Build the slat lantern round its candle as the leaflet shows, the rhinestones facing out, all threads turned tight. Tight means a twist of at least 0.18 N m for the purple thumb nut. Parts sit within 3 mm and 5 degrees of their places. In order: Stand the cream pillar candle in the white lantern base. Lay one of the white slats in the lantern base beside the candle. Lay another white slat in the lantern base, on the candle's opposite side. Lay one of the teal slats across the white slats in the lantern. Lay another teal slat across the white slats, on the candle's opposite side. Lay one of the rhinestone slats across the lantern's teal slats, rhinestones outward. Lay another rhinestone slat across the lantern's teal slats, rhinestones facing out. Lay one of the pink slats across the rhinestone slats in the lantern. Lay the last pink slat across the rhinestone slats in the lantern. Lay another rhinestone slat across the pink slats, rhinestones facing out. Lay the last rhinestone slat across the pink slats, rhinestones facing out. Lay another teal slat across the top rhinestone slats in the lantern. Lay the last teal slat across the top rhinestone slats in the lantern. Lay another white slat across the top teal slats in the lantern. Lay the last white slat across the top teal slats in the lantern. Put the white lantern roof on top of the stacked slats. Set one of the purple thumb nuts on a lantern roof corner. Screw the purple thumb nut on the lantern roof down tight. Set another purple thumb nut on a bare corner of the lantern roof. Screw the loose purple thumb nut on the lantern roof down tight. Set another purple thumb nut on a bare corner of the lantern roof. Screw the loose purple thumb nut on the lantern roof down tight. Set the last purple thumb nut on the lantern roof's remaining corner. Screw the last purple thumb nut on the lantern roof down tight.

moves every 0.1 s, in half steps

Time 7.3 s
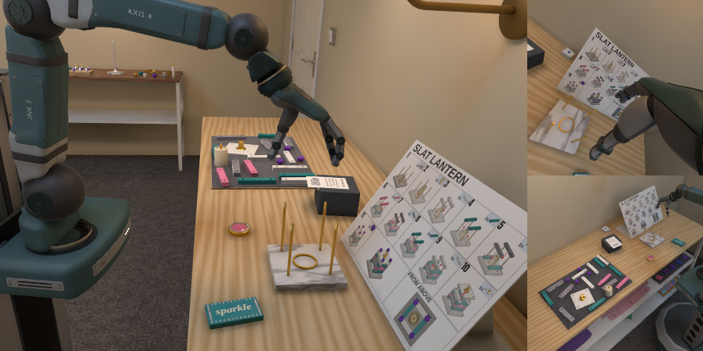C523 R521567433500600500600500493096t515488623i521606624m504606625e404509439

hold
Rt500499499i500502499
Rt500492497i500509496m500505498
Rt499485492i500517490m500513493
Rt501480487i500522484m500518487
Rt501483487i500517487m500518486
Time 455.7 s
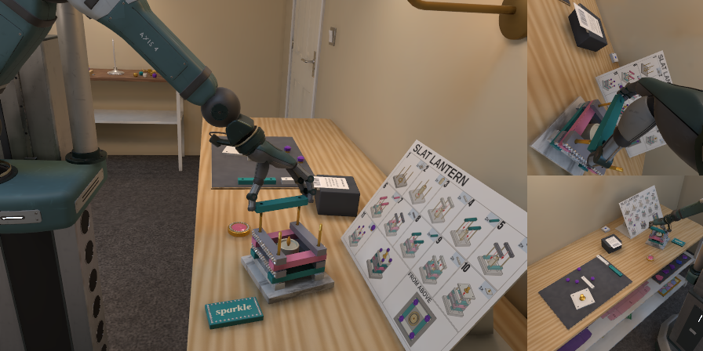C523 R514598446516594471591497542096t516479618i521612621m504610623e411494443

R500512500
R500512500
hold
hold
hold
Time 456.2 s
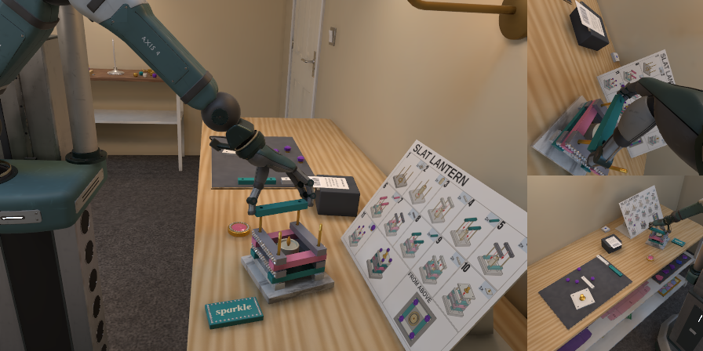C523 R514600446516594471591498542096t516479618i521612621m504610623e412495443

R499516498
R499532498
R500540500
R500536500
R500530500
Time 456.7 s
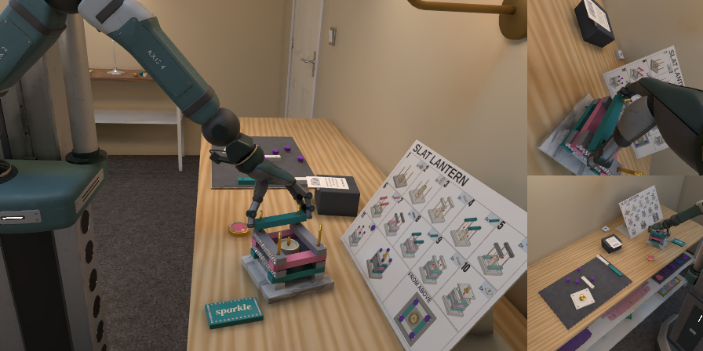C523 R514609446516594471591498542096t516479618i521612621m504610623e416498443

R500522500
hold
hold
hold
hold
Rt499503501i500496501m500497500
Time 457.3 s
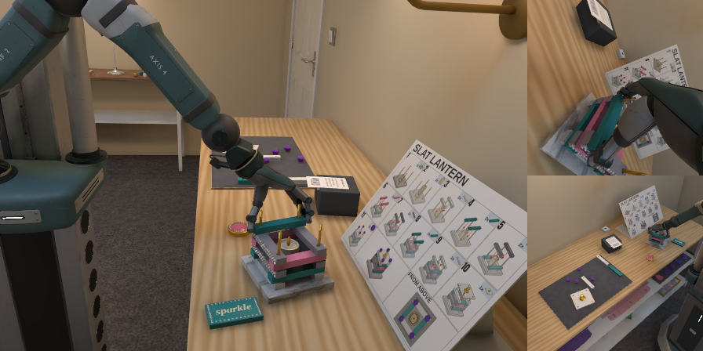C523 R514611446516594471591497542096t516479618i521612621m504610623e417499443

Rt500501500i500500501m500500501
Rt500498499i500502499m500502499
R499500498t500496497i500503497m500504497
Rt500494496i500505495m500508494
Rt500494496i500506493
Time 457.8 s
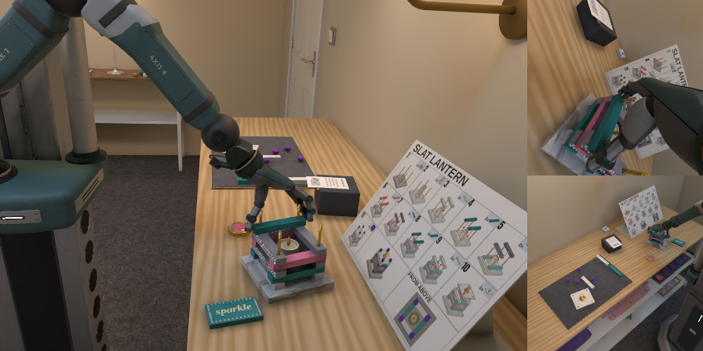C523 R513611446516594471591497542096t516474615i521617617m504617619e417499443

R500500500t499499499i500504496
Rt499501501i500501500
hold
Ri500499501
hold
hold
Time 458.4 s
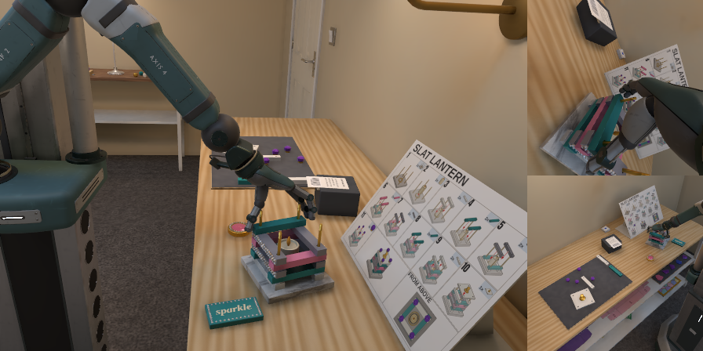C523 R514611446516594471591497542096t515474615i521619616m504620617e417499443

R496476508500498500500
R496452518500496500500
R503434528500494500500
R516430533500494500500
R527434535500494500500
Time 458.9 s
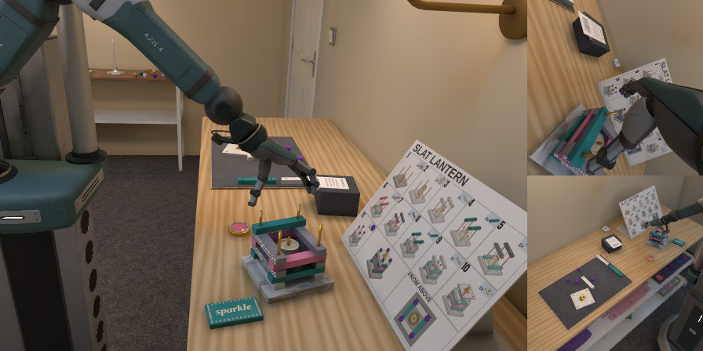C523 R515597452517594472589497546096t515474615i521619616m504620617e412494445

R531446530500494500500
R521468519
hold
hold
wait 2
R500498500 B499500501
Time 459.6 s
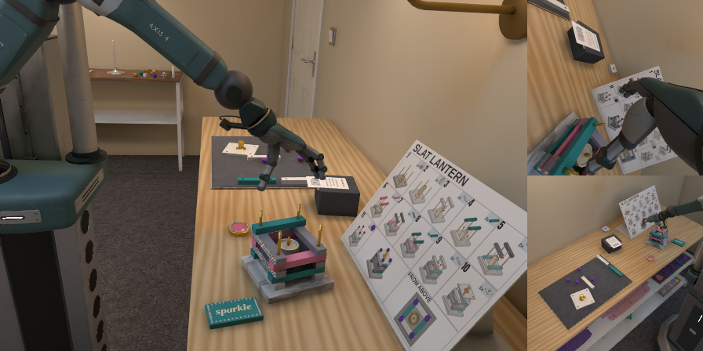C523 R519591455518594472588497548096t515474615i521619616m504620617e411494446

B492500509
B479500525
R499500506 B465499543
R499500508 B453498557
R498500504 B446497564
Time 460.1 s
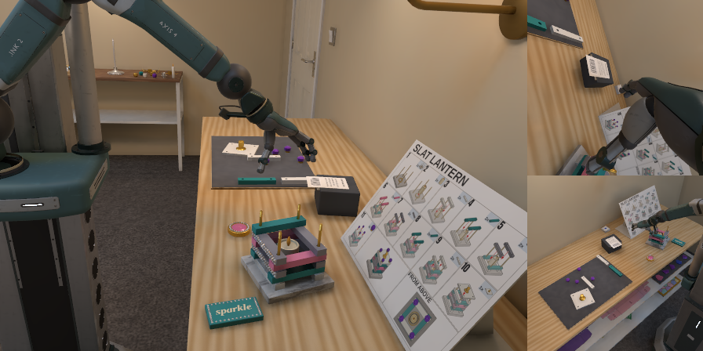C523 R517591487521594474582497557096t515474615i521619616m504620617e410494466

B444497566
B446497563
B453497556
B464498543
B478499525
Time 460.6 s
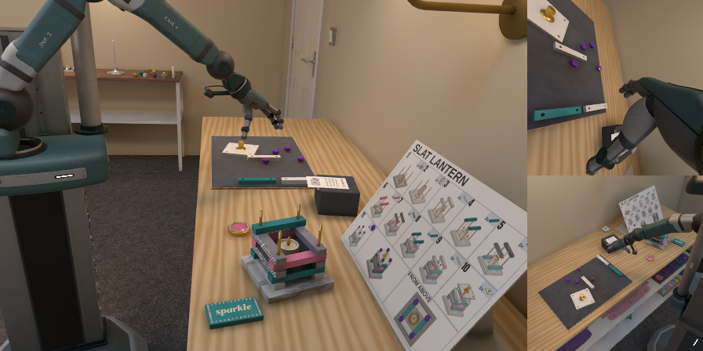C523 R501591548526594479567498574096t515474615i521619616m504620617e403494503

R503498493
R503500493
R500500497
hold
hold
